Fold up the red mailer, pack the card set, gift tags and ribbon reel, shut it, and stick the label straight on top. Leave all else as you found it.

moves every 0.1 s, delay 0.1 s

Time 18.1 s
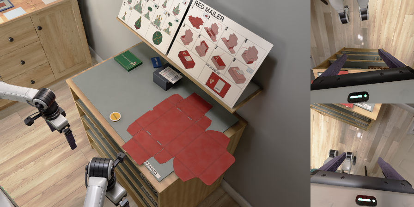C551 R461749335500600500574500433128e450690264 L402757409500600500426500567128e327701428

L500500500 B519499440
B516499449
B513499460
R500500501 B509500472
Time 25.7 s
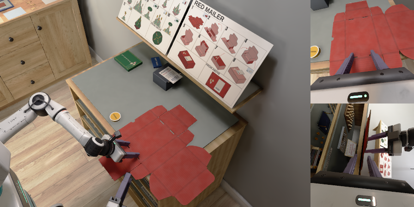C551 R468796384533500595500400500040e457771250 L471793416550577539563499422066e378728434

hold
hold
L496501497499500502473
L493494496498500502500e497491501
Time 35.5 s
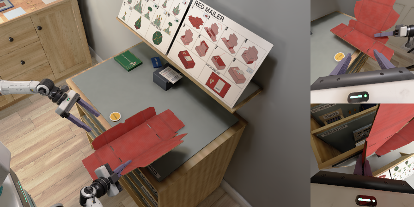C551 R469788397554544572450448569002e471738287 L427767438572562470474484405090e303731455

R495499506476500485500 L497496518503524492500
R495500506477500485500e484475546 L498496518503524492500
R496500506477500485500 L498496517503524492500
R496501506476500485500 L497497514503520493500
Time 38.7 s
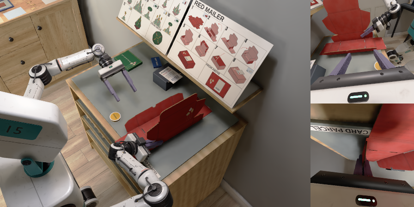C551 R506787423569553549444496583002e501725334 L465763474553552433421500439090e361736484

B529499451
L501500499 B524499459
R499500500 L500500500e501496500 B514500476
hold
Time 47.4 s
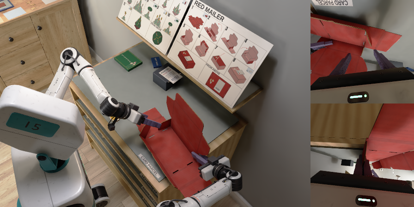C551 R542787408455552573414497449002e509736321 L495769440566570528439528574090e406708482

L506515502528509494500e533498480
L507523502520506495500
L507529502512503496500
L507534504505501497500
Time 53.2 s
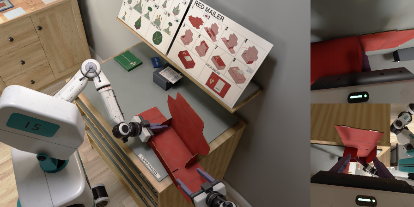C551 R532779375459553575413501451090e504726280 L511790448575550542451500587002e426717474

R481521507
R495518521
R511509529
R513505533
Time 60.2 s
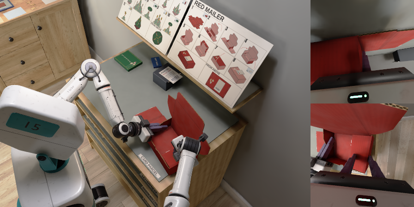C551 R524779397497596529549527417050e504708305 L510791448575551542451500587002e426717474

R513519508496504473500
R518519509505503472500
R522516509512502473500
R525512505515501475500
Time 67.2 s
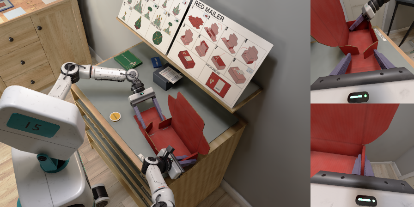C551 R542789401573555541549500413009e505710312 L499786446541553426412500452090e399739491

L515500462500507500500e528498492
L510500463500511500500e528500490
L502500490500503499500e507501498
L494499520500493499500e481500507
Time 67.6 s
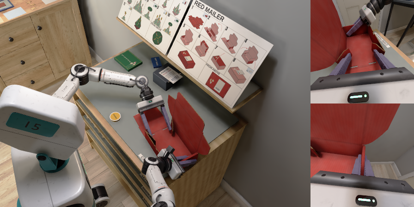C551 R542789401573555541549500413009e505710312 L505787433533553422408500461090e408739488

L488494536500491500500e472496509
L487489537500493500500
L485485536
L482484536502499502500
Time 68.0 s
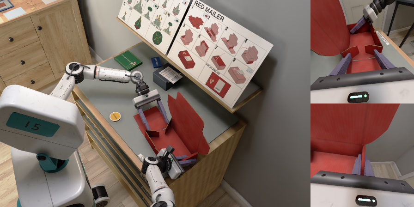C551 R542789402573555541549500413009e505710312 L501784445541553426412500452090e399738491

L479486536507500504500
L475490536511500506500
L471495538515500509500e486479500
L469497538517500511500e488478499
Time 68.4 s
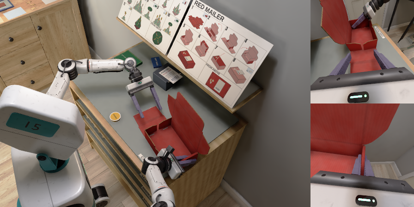C551 R542789402573555541549500413009e505710312 L492778461539562432413501451090e392733492

L474498531515500509500e491484499
L481499522511501507500e496491499
L490500511507501504500
L498500503
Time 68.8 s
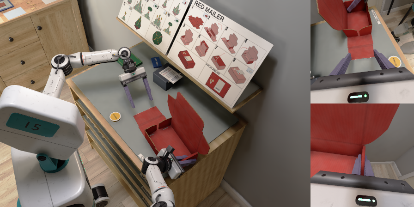C551 R542789402573555541549500413009e505711312 L480777474530579447413500451090e387727492

hold
hold
hold
hold
R501501499502500501500 L499504503500500501460
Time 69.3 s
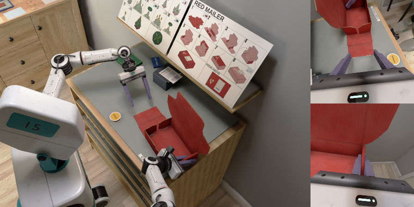C551 R542789402573555541549500413009e505711312 L480777475529581449413500451090e387726492

R501500499503500502500 L497508505501500501500
R501500499504500502500 L496509506502500501500
R501500499505500502500 L496509506502500501500
R501500500505500502500 L497510506502500501500
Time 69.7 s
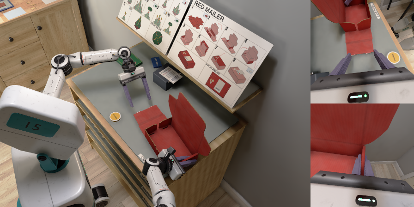C551 R542789401571556543549505413009e505711310 L479779477528582450413500451089e387727492

R501500500504500502500 L498512505502500501500
R501499500503500501500 L499518502
L501524498499500500500
L506520489494501497500
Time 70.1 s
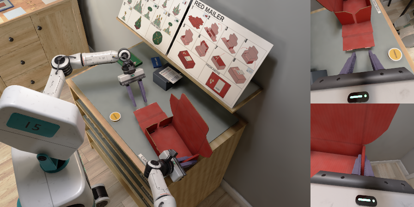C551 R542789401569555546548511413009e506713307 L478785479527584452413500451050e387728492

L512512480488500493500
L516505472485500491500
L518500468485500491500
L519497466486500492500
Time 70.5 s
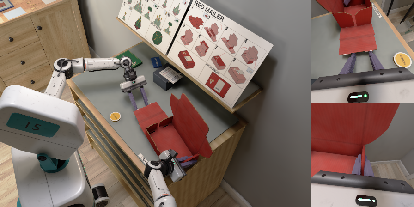C551 R542789401570555546548511413009e506713307 L482792471533573440412500452050e388734493

L519496466488500493500e507508499
R496499506501499500500 L517493468492501494500e507502499
R492500509500498500500 L516487469496504494500
R488501513500497500500 L514486471503510489500
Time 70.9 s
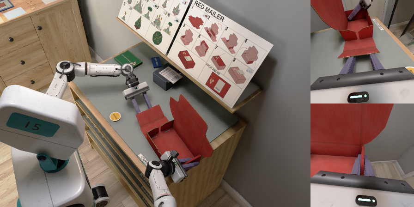C551 R545789398572555542547506412011e506712307 L488790461541559430413501450050e388738493

R497501503497501498500 L509491483510515483500
R498500502496500498500 L504488492513519478500
R500500501495500497500 L502490495514520475500
L501492498515521474500
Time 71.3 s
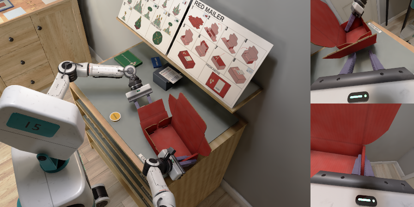C551 R541789402571555543550504413009e505711310 L493785452540557428408526471051e392738493

L500493499515521475500
L501493497515521475500
R501501499 L502494495515521476500e503499500
L504493492515520477500e505497500
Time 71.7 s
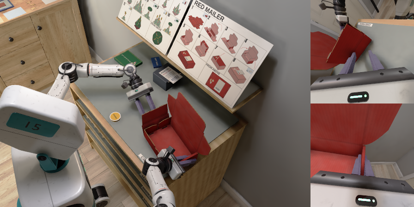C551 R542789401571555543550502414009e505711311 L493782451539558429422563508050e392739493

L506492488514519479500e507498499
L509491482512517481500
L512491479511515484500
L511492480508512488500
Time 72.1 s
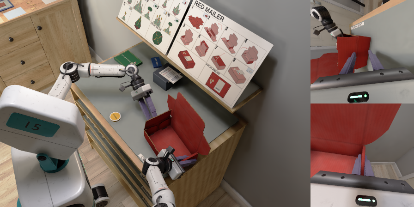C551 R542789401572555542550501413009e505711311 L496778446539560430453578542050e395739492

L508493483505508491500
L505497489503504495500
hold
hold
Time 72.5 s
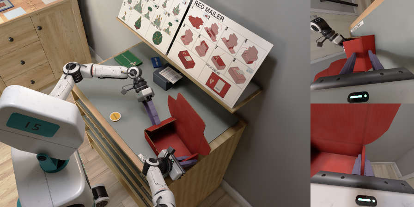C551 R542789401572555542550501413009e505711311 L499775440539562431470579554050e398738491

L500501499
L500501499500500502500
L501503498505500504500
L501505497511500507500
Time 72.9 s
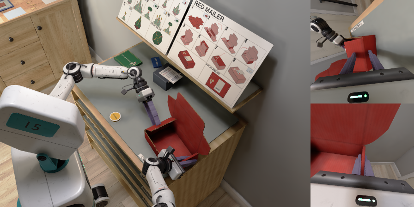C551 R542789401573555541549500413009e505711311 L499775440538562431470578554050e399738491

R499501502500501501500 L502505496519500511500
L502507496525499514500e532465485
L502508496528497512500e530462482
L501509498529496509500e529465479
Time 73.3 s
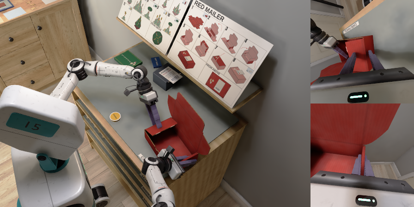C551 R542789401573555541549500413009e505711312 L500777438526585455460552575050e411724485

L502511501530495505500e525468478
L504512502530495501500
L508514505529496496500
L512516508526497490500
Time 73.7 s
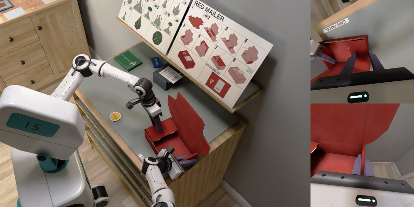C551 R542789401573555541549500413009e505711312 L502781438524597498453513587050e421712475

L516516512521497482500
L517514515518498477500
L517511520516500474500
R500501500 L517507523514501474500
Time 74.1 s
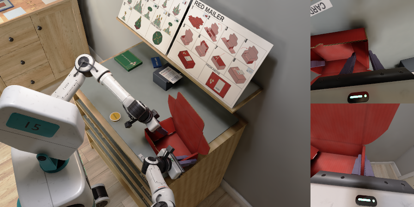C551 R542789401573555540548500412009e505711313 L507787442545585526451499587051e423710473

L513504520511500479500
L510501515509500485500
L506500508505500492500
hold
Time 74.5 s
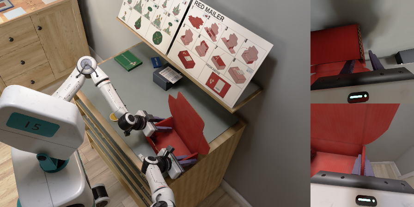C551 R542789402573555540548500412009e505711313 L513789450569561538452500588051e423715476

hold
L500500501500499500460
L500500501500499500460
L501500501501500500460
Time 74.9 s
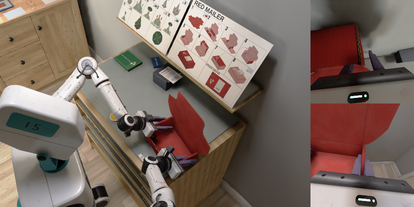C551 R542789402573555540548500412009e505711313 L513789450571559539452500588051e423716476

hold
L499501506501499500477
hold
hold
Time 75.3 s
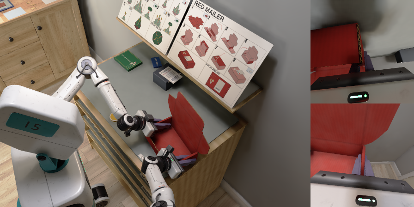C551 R542789402573555540548500412009e505711313 L514788450572559538453501588014e422716477

hold
L500502500500499501497
hold
hold
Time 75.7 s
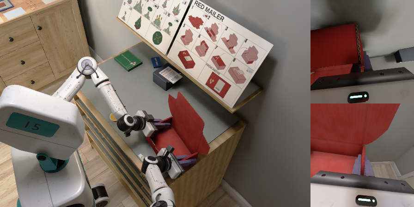C551 R542789402573555540548500412009e505711313 L513789450571559539452500588009e423716476

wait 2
L501505501500500500500
L501508501501500499500
L501511501
L501515502501499499500
L501518502501499498500
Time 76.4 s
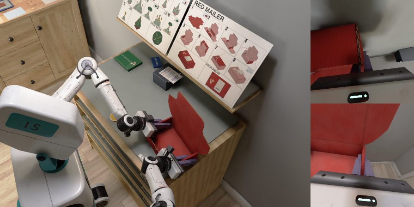C551 R542789401573555540548500412009e505711313 L514788450572558539452500588009e423716476

L501521502
L501520502501499499500
hold
hold
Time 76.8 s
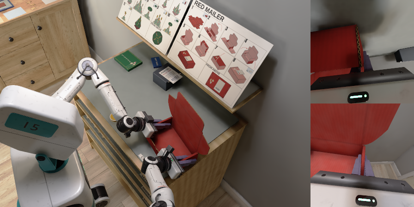C551 R542789401573555540548500412009e505711313 L514789450573556540452500588009e423717476

hold
R502502501500500500500
hold
hold
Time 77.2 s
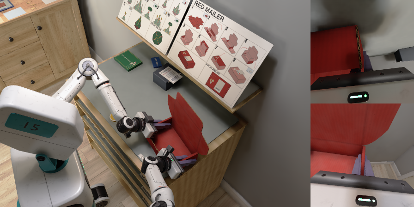C551 R542789401573555540548500412009e505711313 L514789450573556540452500588009e424718476

L500519501
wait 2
L500519501500500501504
hold
R502502501500500500509 L500518501499499501540
L500514502499499501540
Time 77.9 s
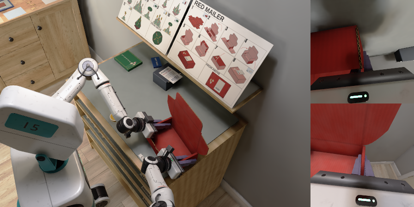C551 R542789401573555540548500412009e505711313 L514789450573555540452500588009e424718476

R500501500 L502501503501500498520
R491493495500499500500 L502495503
R482485490 L500489501
R479482488 L495476497
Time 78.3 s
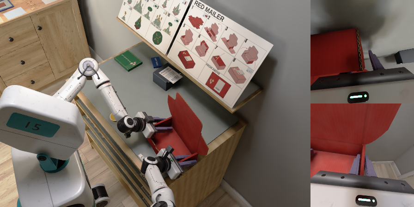C551 R540788401573555540548500412018e505710312 L514791451572558539452500588050e423717476

R482486489 L489464493
R489492494 L486460491
L485463496499498499500
L483472511492491495500
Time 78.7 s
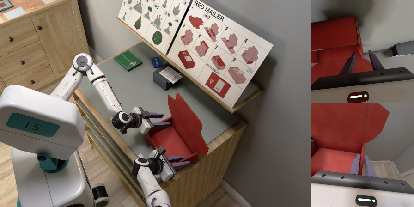C551 R533782396573555540549500413018e503706308 L509777448573556540452500588050e418710477

L480482528485484490500
L477491544480477486500e462514523
L475497552476473483500e457520523
L474501555474472482500e454524521
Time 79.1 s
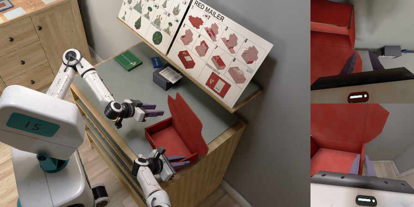C551 R533782396573555540549500413018e503706308 L501767460571555545435524572050e405711484

L474502556474472482500e454524516
L474503555475472482500
L474504554475471482500
L474505554474471483500
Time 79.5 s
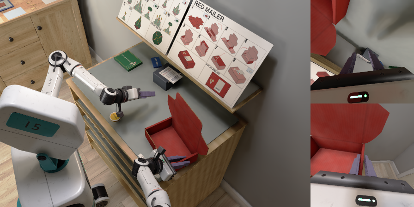C551 R533782396573555541549500413018e503706308 L489768484565556552427564523050e384722491

L474506554474472483500
L473508554475472482500
L474509553475472482500
L474510553475472483500
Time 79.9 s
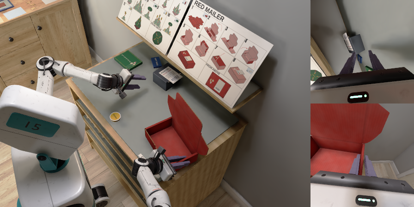C551 R533782396573555541549500413018e503705308 L478771508557561555449579465050e367731492

L474511552475472483500
L475512552475472483500
L475513552475473483500
L475513551475473482500
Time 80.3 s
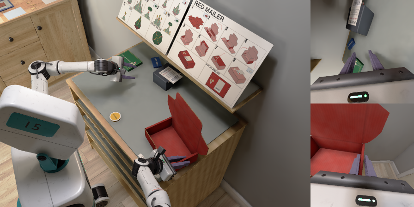C551 R533782396573555540549500413018e503705308 L466776532550569552494563423050e358735490

L475515550476472482500
L476515550476473483500
L477515548477474484500
L482512539482479487500e508496502
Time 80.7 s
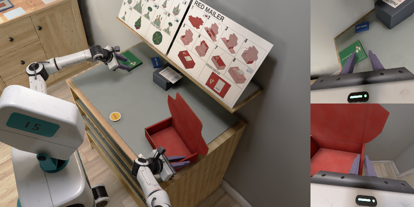C551 R533782396573555540549500413018e503705308 L456782554549575545542525413050e356737490

L488509526488486491500e508496502
L493505513494493496500e505498500
hold
hold
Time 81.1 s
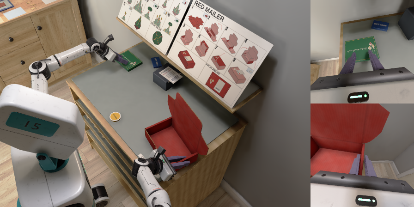C551 R533783396573555540548500413018e503705308 L450786566550577540563500422050e359736491

hold
hold
L500501501
L499504502
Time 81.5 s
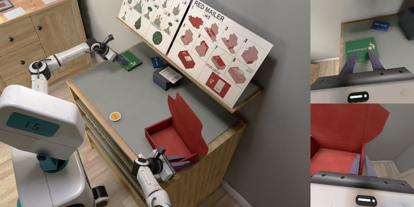C551 R533782396573555540549500413018e503705308 L450786566550577541563500422050e359736491

L498507504
L498509503
L498509500
L491507496500506500500
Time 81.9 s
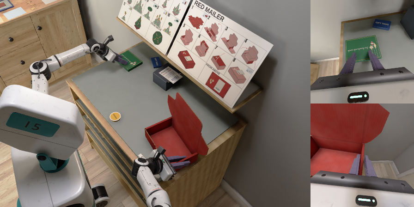C551 R533782396573555540549500413018e503705308 L449788568550576541563500422050e359736491

L484507492499512501500
L478507490499515502500
L478507490499516502500
L478507490499515502500
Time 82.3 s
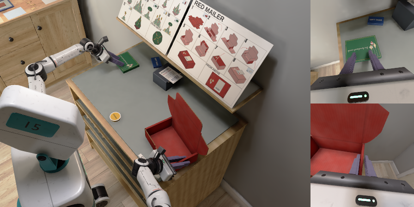C551 R533782396573555541549500413018e503705308 L444788564557575532548500412050e354738489

L479505490499514502500
L483494493499509502500
L488484496
L496484498
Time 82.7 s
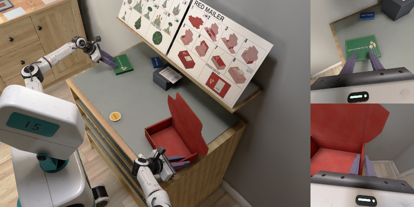C551 R533782396573555540549500413018e503706308 L436787561561576522533500406050e349739487

L499494499
hold
hold
L503500501499492500540
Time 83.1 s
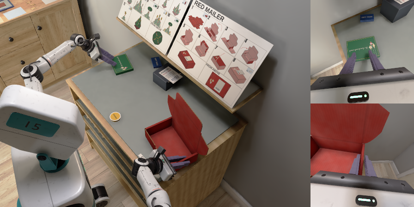C551 R533782396573555540549500413018e503705308 L436784561561577521533500406050e349739487

L505500501498482501540
L507500501497473502540
L508499502497467501540
L510498502497463501540
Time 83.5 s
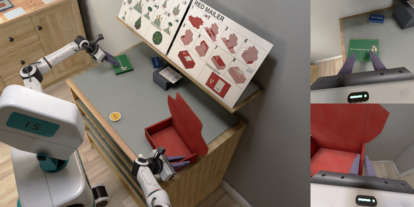C551 R533782396573555540548500413018e503705308 L438784561550579536560498420067e348739487

L509499502497461501540
L509499501497459502532e537488511
L508499500496458502500e547482511
L508498499496458501500
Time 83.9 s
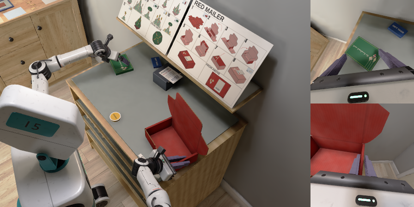C551 R533782396573555540548500413018e503705308 L442783562520582554595497468128e359735491

L507498497497458501500
L507500496497464502500
L506500496498473502500
L503500497499483500500
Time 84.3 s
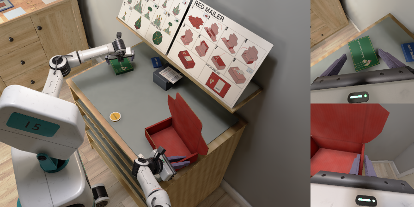C551 R533782396573555540548500413018e503705308 L446783560484584551596500529128e389728492

hold
L500500500500499500500
hold
hold
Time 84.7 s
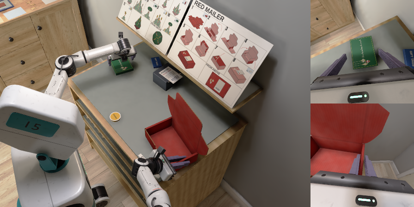C551 R533782396573555540549500413018e503705308 L446783560481585550594500535128e392728492

L499503503500500500500
L497508506500499500500
L496514509500498500500
L496517512500498500500
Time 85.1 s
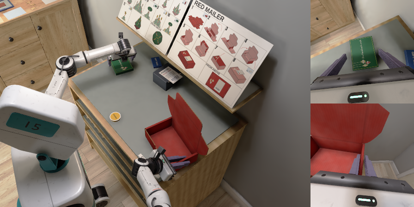C551 R533782396573555540549500413018e503705308 L445785562481585550593500536128e392729492

L496517512500498500500
L496516509
L498511505
L499504502
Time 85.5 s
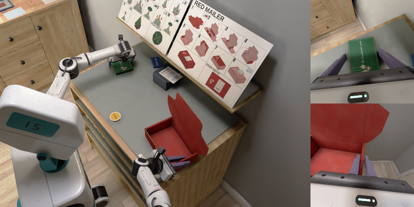C551 R533782396573555540549500413018e503705308 L443792566479585549592500538128e394732492

hold
hold
R500500500500500500490 L500500500500500500480
hold
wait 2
